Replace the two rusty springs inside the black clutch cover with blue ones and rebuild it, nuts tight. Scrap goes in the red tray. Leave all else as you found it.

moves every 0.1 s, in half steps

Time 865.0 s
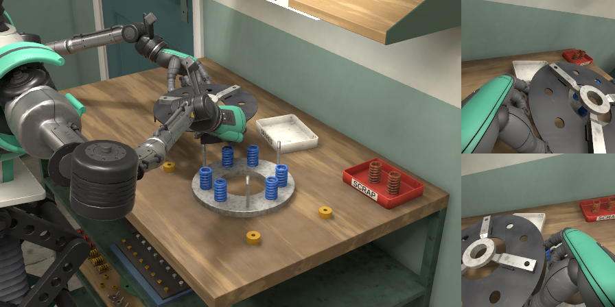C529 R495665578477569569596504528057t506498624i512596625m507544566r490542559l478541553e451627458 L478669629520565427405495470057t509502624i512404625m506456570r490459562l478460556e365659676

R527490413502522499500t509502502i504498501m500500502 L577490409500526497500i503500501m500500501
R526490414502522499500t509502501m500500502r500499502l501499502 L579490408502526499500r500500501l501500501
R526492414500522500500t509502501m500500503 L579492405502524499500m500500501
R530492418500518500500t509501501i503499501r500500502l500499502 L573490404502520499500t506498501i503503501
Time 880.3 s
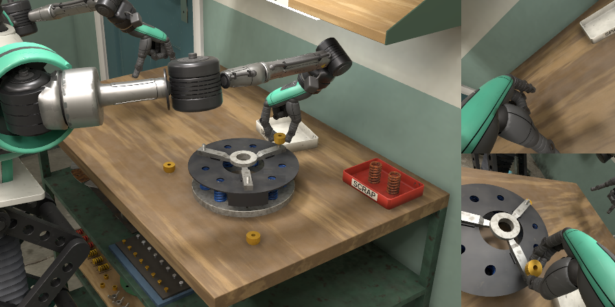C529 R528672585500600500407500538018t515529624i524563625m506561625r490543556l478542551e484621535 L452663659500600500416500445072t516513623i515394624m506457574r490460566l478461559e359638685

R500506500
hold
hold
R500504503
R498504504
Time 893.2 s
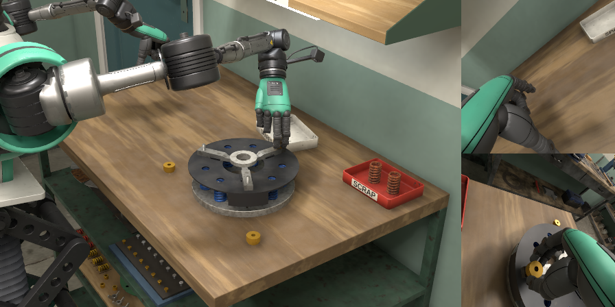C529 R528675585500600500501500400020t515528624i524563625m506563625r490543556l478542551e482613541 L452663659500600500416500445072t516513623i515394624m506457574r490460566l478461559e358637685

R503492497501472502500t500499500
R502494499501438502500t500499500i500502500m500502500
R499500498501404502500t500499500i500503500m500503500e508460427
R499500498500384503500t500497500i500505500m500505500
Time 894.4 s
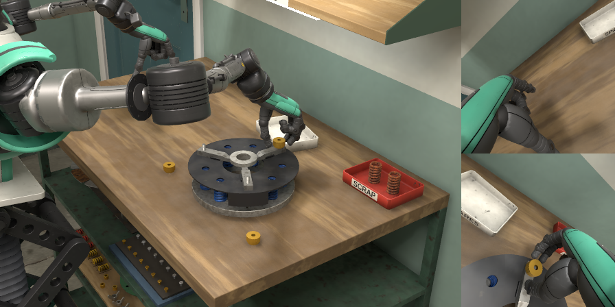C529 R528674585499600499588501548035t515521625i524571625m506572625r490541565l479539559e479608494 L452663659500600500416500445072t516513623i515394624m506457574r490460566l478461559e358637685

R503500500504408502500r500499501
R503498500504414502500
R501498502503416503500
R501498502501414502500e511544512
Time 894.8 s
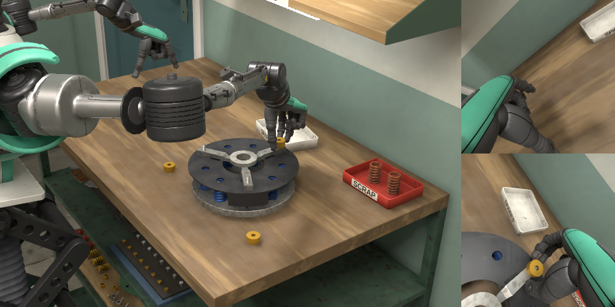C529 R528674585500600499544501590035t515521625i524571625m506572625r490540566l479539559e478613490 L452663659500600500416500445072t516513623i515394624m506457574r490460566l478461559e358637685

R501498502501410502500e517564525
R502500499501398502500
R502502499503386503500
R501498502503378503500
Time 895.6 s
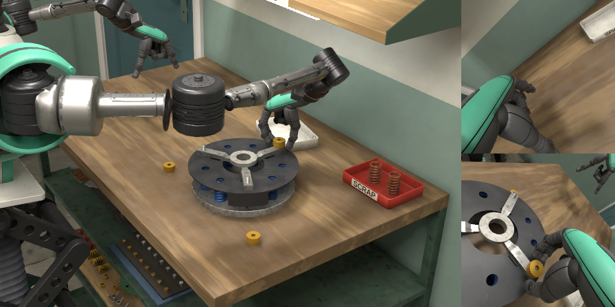C529 R528675585499600501414499551035t515521625i524571625m506572625r490540566l479539559e485625526 L452663659500600500416500445072t516513623i515394624m506457574r490460566l478461559e359637685

R500494500499466498500
hold
hold
hold
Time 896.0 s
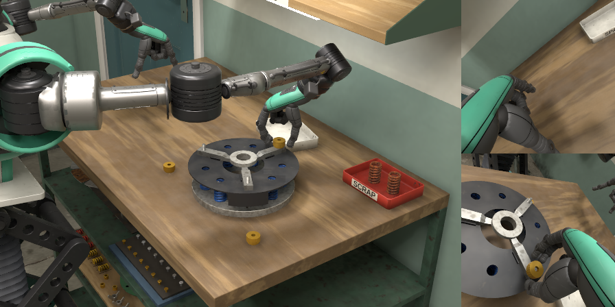C529 R528675584500600501407499538035t515521625i524571625m506572625r490540566l479539559e484624534 L452663659500600500416500445072t516513623i515394624m506457574r490460566l478461559e358637685

hold
hold
hold
R500498500
hold
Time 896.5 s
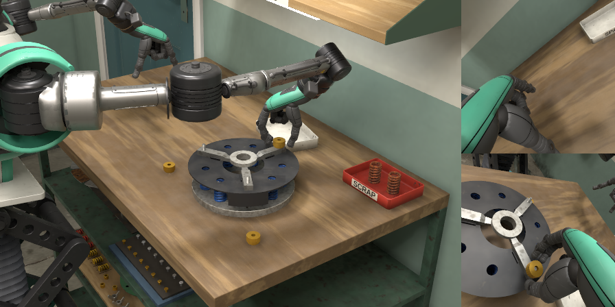C529 R528675585500600500407500538035t515521625i524571625m506572625r490540566l479539559e484624534 L452663659500600500416500445072t516513623i515394624m506457574r490460566l478461559e358637685

hold
R500500500
hold
Rt500505500i500496500m500495500
Rt500506500
Rt500506500i500496500m500495500
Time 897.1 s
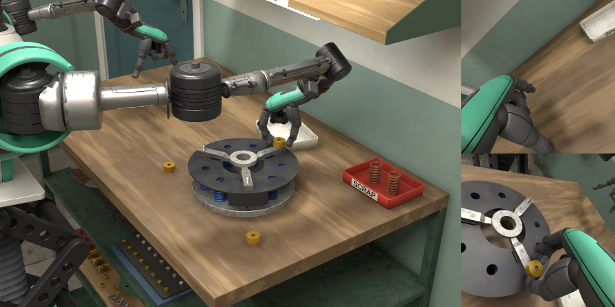C529 R528675585500600500407500538027t515526625i524568625m506567625r490540566l479539559e484624534 L452663659500600500416500445072t516513623i515394624m506457574r490460566l478461559e358637685

R498500501500502500500t500505500i500496500m500495500
Rt500505500i500496500m500495500
R500500500500502500500t500500499i500496500m500495500
R500498500500504500500t500500499i500495500m500499499
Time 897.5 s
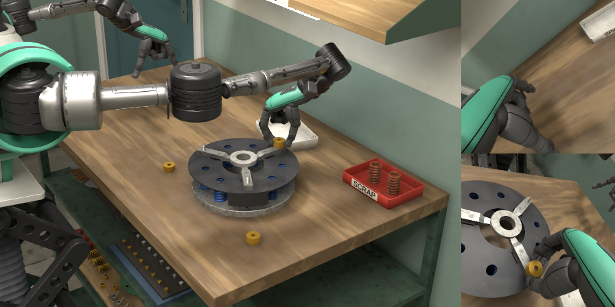C529 R528675585500600500408500539022t515527625i524565625m506564626r490540566l479539559e484624534 L452663659500600500416500445072t516513623i515394624m506457574r490460566l478461559e358637685

R500500500500506500500t501507498i499498499m500497498
R499500498500510500500t501514497i499497499m500495498r500501498l500501498
R499500498500518500500t501516497i499496499m500494498r500500497l501500497
R500500500500538500500t502514497i499496499
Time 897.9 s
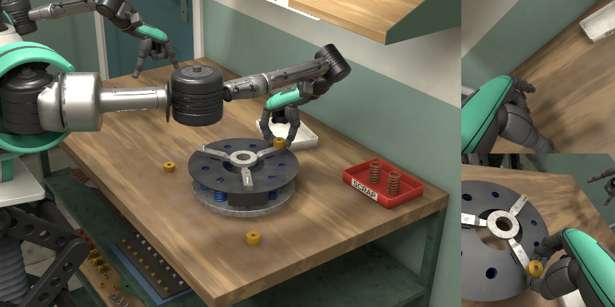C529 R528675585500600500412500548020t514529624i524564625m506564625r490540563l479539557e485624530 L452663659500600500416500445072t516513623i515394624m506457574r490460566l478461559e358637685

R500502500499574498500t503514496i499495498m500493497r500500497l501500498
R499502498499606498500t503516496i499494498m499492497r500500497l500500498e498494358
R497502497500620497500t502517495i499493498l500500498
R496504498502620499500r500500497l500500498
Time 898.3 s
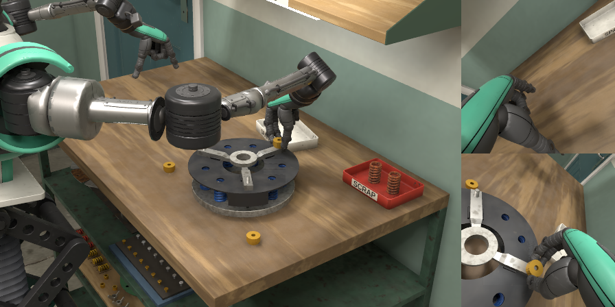C529 R528675585501600499464501593019t514529624i524564625m506563625r491540560l479539555e484623506 L452663659500600500416500445072t516513623i515394624m506457574r490460566l478461559e358637685

R497504500502612499500l500501498e472486397
R497504500502604499500r500501497l500501498
R498504501500598497500
R498504501499594498500e485478468
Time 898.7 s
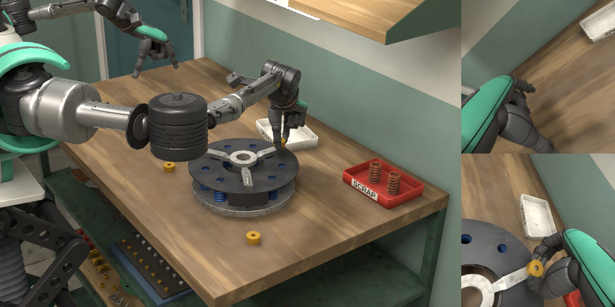C529 R528674585500600500534500594019t514529624i524564625m505563625r491541558l479540552e479620490 L452663659500600500416500445072t516513623i515394624m506457574r490460566l478461559e358637685

R498504501499592498500r499501499l500501499
R500504500499592498500
R500504500499596498500
R500504500497604497500r500501499l500501499
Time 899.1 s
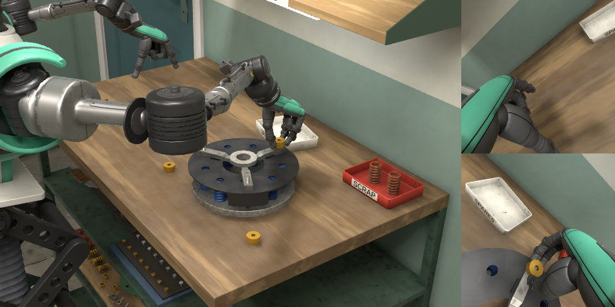C529 R528674585499600501584500555019t514529624i524564625m505563625r490542557l478541552e478617490 L452663659500600500416500445072t516513623i515394624m506457574r490460566l478461559e358637685

R501502502497614497500
R501502502497620497500
R503502500496622495500
R503500500495622497500e519492613
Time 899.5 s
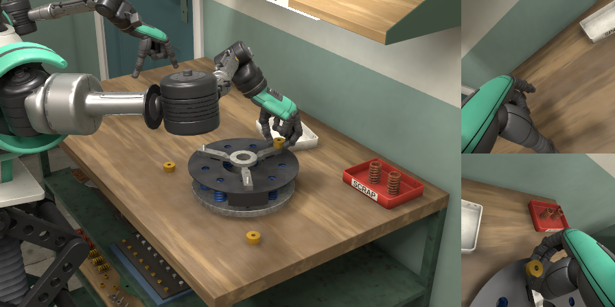C529 R528675585500600501597500477019t514529624i524564625m505563625r490542556l478542551e483616504 L452663659500600500416500445072t516513623i515394624m506457574r490460566l478461559e358637685

R503500500496622498500
R504498499496624498500e503502616
R503500497496624498500e494494614
R503498497496622498500e484478615
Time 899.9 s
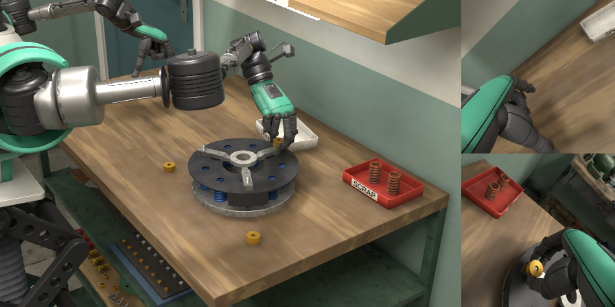C529 R528675585499600501547501412019t514529624i524564625m505563625r490542556l478542551e485616526 L452663659500600500416500445072t516513623i515394624m506457574r490460566l478461559e358637685

R503496497496620498500e477484610
R503496497497590497500e480494581
R503496497
R503496497499512498500
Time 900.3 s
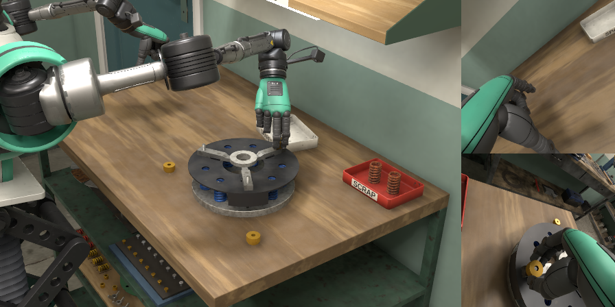C529 R528675585500600500499500400019t513529624i524564625m505563625r490542556l478542551e482613541 L452663659500600500416500445072t516513623i515394624m506457574r490460566l478461559e358637685

Rt505517495i499493498r500501500
hold
R503496497500498500500t503511497i499495498m500495498
R503494497500496500500t500503500i500499500m500499500r500499500
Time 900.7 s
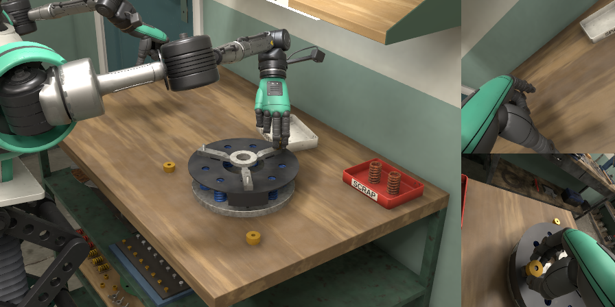C529 R528675585500600500500500400020t514529624i524564625m505563625r490543556l478542551e482614542 L452663659500600500416500445072t516513623i515394624m506457574r490460566l478461559e358637685

R503494497500490500500t499499500i500501500m500501500
R502492499498484501500t499499500i500502500m500502500
R500494500498466501500t500499500i500502500m500502500
R500496500500430500500t500499500i500503500m500503500
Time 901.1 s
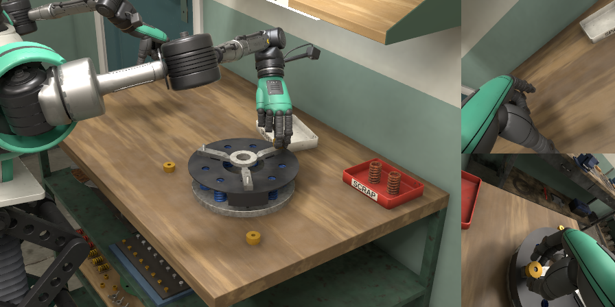C529 R528674585500600500517500401024t513526625i524566625m505566626r490542556l478542551e482612540 L452663659500600500416500445072t516513623i515394624m506457574r490460566l478461559e358637685

R500500497501398502500t501495499i500506500m500507499r500499502l500499501e511462424
R499500496500382503500l501497503
R497500497500380503500m501504500r500499506l500499504e503472400
R497500500501380502500t501499500l500499503
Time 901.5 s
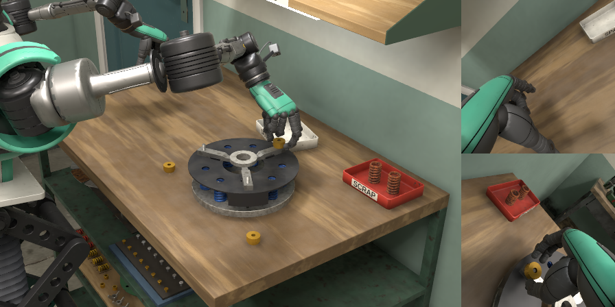C529 R528674585500600500583500444035t514522624i524571625m506572625r490541560l478540554e483606522 L452663659500600500416500445072t516513623i515394624m506457574r490460566l478461559e358637685

R498500501501380502500l500501504e492492390
R497504500501378504500r500500502l501499504
R498502501501380504500r500500502l501499504e482512397
R500502500503384503500r500500502
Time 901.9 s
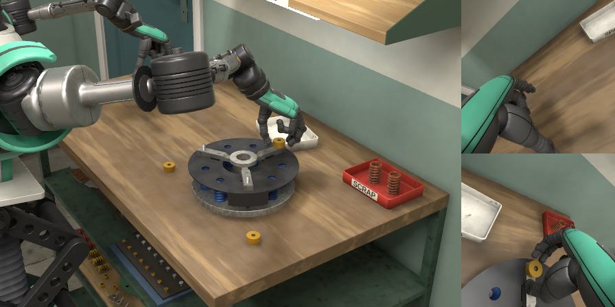C529 R528674585499600499597501524035t515522624i524572625m506572625r490541564l479539559e481606501 L452663659500600500416500445072t516513623i515394624m506457574r490460566l478461559e358637685

R500500500504388502500r500500502
R500498500504400502500r500500502
R500500500501410502500
R500500500501416502500
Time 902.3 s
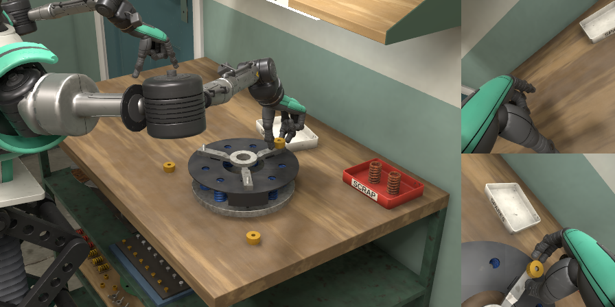C529 R528674585500600499560501580035t515522624i524572625m506572625r490541566l479539559e478611490 L452663659500600500416500445072t516513623i515394624m506457574r490460566l478461559e358637685

R501500502503416503500
R503500500503416503500e511546512
R501498502501410502500e517562528
R500500497501398502500
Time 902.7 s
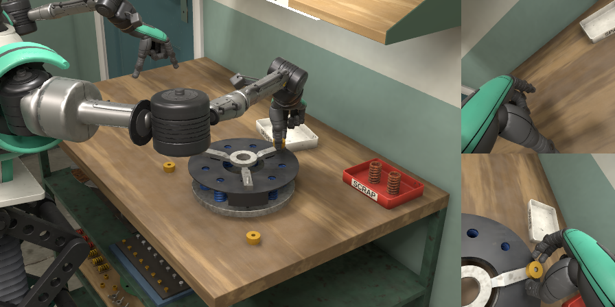C529 R528674585500600500504500600035t515522624i524572625m506572625r490541566l479539559e480619492 L452663659500600500416500445072t516513623i515394624m506457574r490460566l478461559e358637685

R500500500501384502500
R501500502501378502500
R500500503501378502500
R498500501500384503500
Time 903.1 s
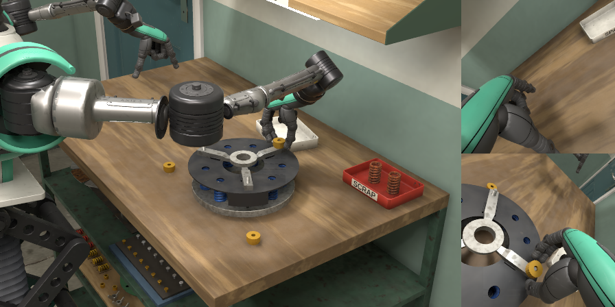C529 R528675585500600501430499571035t515522624i524572625m506572625r490541566l479539559e485625513 L452663659500600500416500445072t516513623i515394624m506457574r490460566l478461559e358637685

R498500501498394501500e494494657
R498498501497430500500
R500494500497470497500
hold
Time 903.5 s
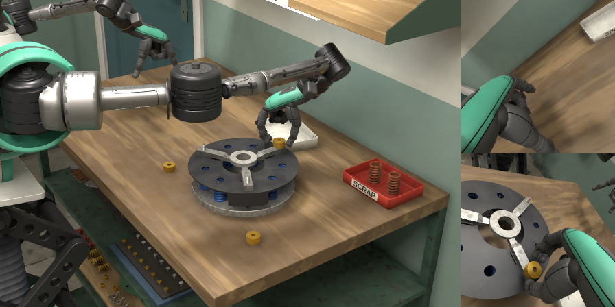C529 R528675585500600501407500538035t515522624i524572625m506572625r490541566l479539559e484625534 L452663659500600500416500445072t516513623i515394624m506457574r490460566l478461559e358637685

R502498496499500498500
hold
R501500502
hold
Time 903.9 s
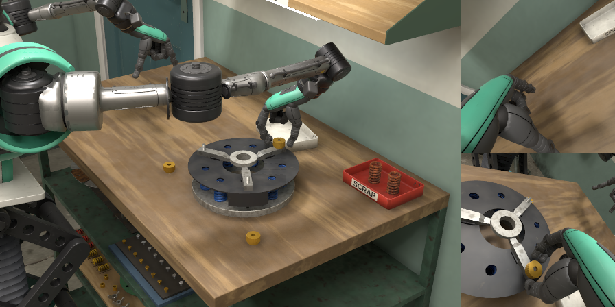C529 R528675585500600500407500538035t515522624i524572625m506572625r490541566l479539559e484624534 L452663659500600500416500445072t516513623i515394624m506457574r490460566l478461559e358637685

hold
Rt500504500i500496500m500495500
hold
Rt500504500i500496500m500495500
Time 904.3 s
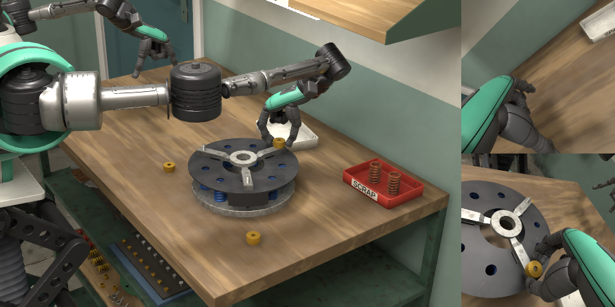C529 R528675585500600500407500538028t515525624i524568625m506568625r490541566l479539559e484624534 L452663659500600500416500445072t516513623i515394624m506457574r490460566l478461559e358637685

R502500499500502500500t500504500i500496500m500495500
Ri500496500m500495500
R499500498500504500500t500503500i500496500m500495500
R499498498500506500500t500499500i499500500m500499499
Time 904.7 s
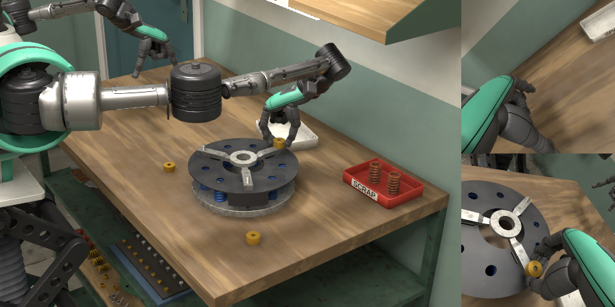C529 R528675585500600500408500540022t515527624i524565625m506564626r490541566l479539559e484624534 L452663659500600500416500445072t516513623i515394624m506457574r490460566l478461559e358637685

R502500499500508500500t501506498i499498499m500497498r500500499l500500499
R502500499500516500500t501513496i499496498m500495497r500500497l500500497
R500500500500530500500t501515496i499493498m500492497l501500497
R499500498499564498500r500500497
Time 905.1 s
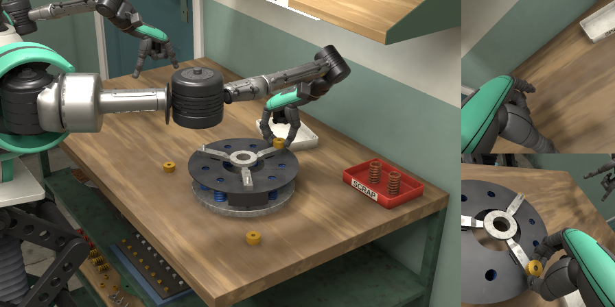C529 R528675585500600500416500554019t514529623i523565625m507563625r490540563l479539557e485625528 L452663659500600500416500445072t516513623i515394624m506457574r490460566l478461559e358637685

R499502498499596498500t502513497r500500497l501501497e501494367
R497502497500616497500m499495498
R496502498502620499500r499500497
R496502498502616499500t504513496i499493498r499500497l500500498
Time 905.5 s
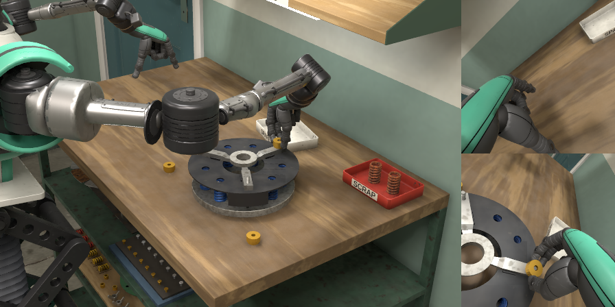C529 R529675585500600499478501597019t513530624i523564625m506562625r490540560l479540554e483623503 L452663659500600500416500445072t516513623i515394624m506457574r490460566l478461559e358637685

R497502500502608499500e473480415
R497502500502600499500r500501497l500500498
R496502501502594499500
R496502501499592498500
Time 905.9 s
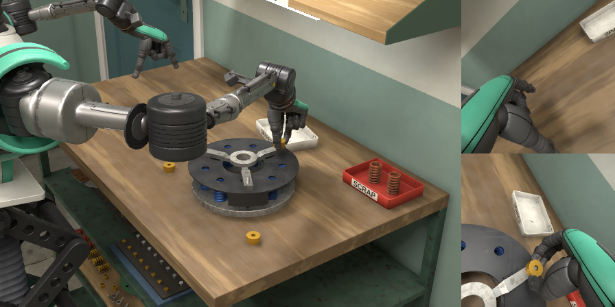C529 R528675585500600500544500590018t513530623i523564625m506562624r490541557l479540552e479620489 L452663659500600500416500445072t516513623i515394624m506457574r490460566l478461559e358637685

R496504501499592498500t505513497r500501499l500501499
R497502503499594498500
R498502501497602497500
R500502503497612497500r500502499l500501500
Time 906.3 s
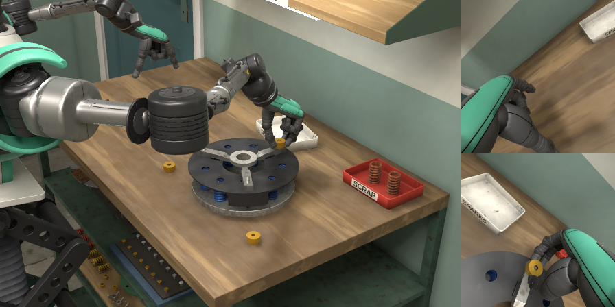C529 R528675584499600500590500543018t514530624i523565625m506562624r490542556l478541551e479618491 L452663659500600500416500445072t516513623i515394624m506457574r490460566l478461559e358637685

R500500503497618497500
R500500503497622497500
R500500503497622497500e521486612
R503498503497622497500
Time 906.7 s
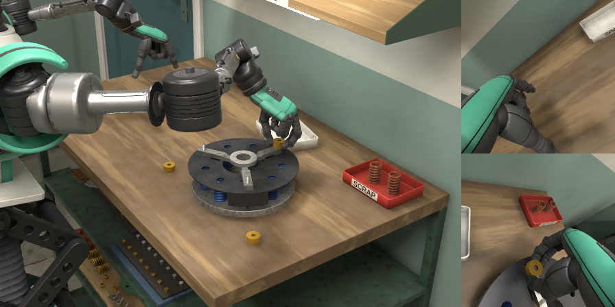C529 R528675585499600501593501462019t514530624i523564625m506562624r490543556l478542551e484616508 L452663659500600500416500445072t516513623i515394624m506457574r490460566l478461559e358637685

R503498503496622495500e506498619
R503498503496622498500e498500616
R503498500496622498500e487484612
R503498500496622498500e477480613
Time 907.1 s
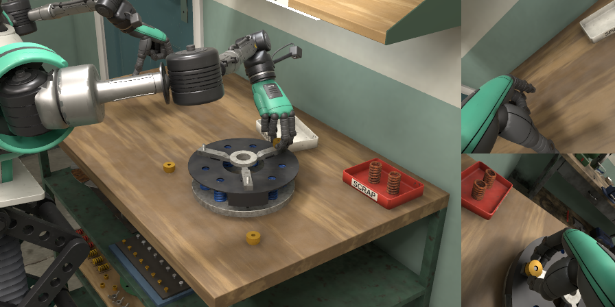C529 R527675585499600501534501406019t513529624i523564625m506562624r490543556l478542551e484615530 L452663659500600500416500445072t516513623i515394624m506457574r490460566l478461559e358637685

R504496502497602497500t506514496m500496499e475490590
R504494502499558498500
R504496499499520498500
hold
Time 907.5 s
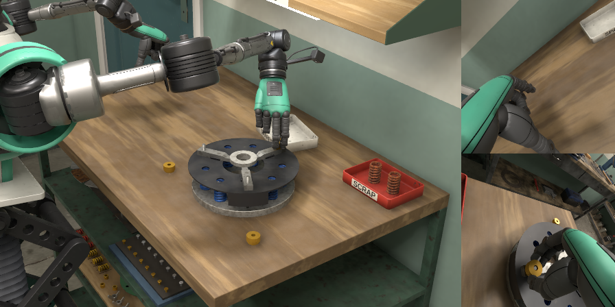C529 R527675585500600500499500400019t514530624i523565625m506563625r490543556l478542551e482614542 L452663659500600500416500445072t516513623i515394624m506457574r490460566l478461559e358637685

hold
R504494499500496500500t505511497i499494498
R504494499500492500500t502504499i500498499m500498499
R502492499500484500500t500499500i500501500m500501500
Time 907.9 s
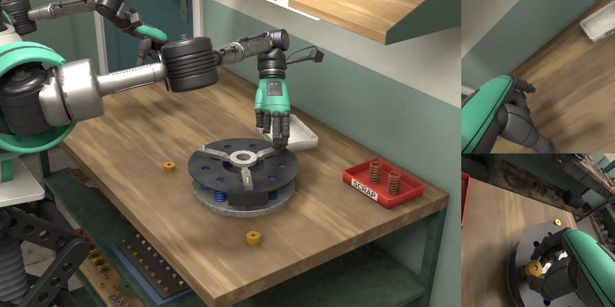C529 R527675585500600500503500400020t514529624i523565625m506563625r490543556l478542551e482614541 L452663659500600500416500445072t516513623i515394624m506457574r490460566l478461559e358637685

R502492499500472500500t500499500i500501500
R502494499500438500500t500499500i500502500m500502500e507472457
R502498499500404500500t500498500i500502500m500502500
R499498498501384502500t500495500i500505500m500506500r500499501l500500501e509462413
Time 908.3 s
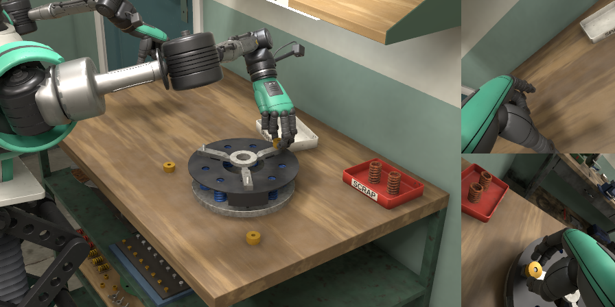C529 R528674585500600500549500413025t514526624i523568625m506566625r490543556l478542551e483609533 L452663659500600500416500445072t516513623i515394624m506457574r490460566l478461559e358637685

R497500497500380503500t500494500m500507500r500498504l501498503
R499502498500380503500t501496500r500499503l501497504e497478394
R497502500500378503500m501502500r500498506l500499503
R497502500500378503500r500499504l500500502e488504389
